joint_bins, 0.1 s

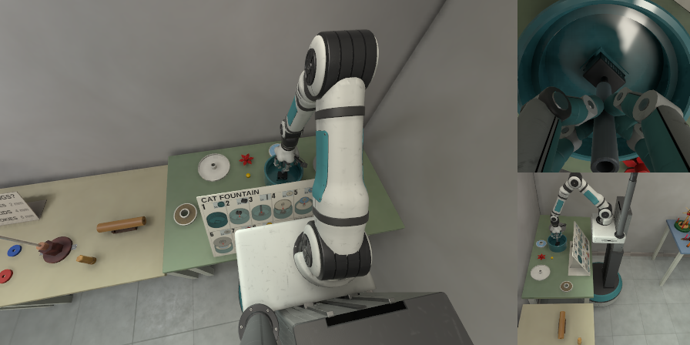R joints 5 40 119 -1 22 -70, 500 -36 125, 0 0 -100, 40 92 -1, 11, tips 0 -14 146, 14 -4 147, 9 11 147, -7 11 146, -12 -4 147. Torso joints 827. Base. Head -10 60. Camera 8 175 956, 49 -9 -87, -17 -98 0

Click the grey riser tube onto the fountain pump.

128 130 128 128 127 128 0 128 130 126 126 129 125 127 126 126 129 126 126 130 129 126 128 128 128 128 128 128
